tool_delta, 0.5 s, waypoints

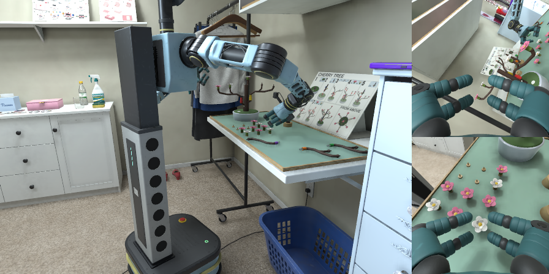R 290 293 1166, -43 71 56, 79 -1 61, 21, tips 19 -18 109, 19 18 109, -19 19 109, -19 -19 109. L 15 72 1579, 87 -17 -47, -7 89 -45, 20, tips 19 18 109, 19 -18 109, -19 -18 109, -19 19 109. Base. Camera 1168, -1 29 96, 100 3 0

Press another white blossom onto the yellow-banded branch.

R491500514500500500501t500500500i500500499m500500499r500500500 L500500500501500500501i500499500m500501499r500500500 B500500500
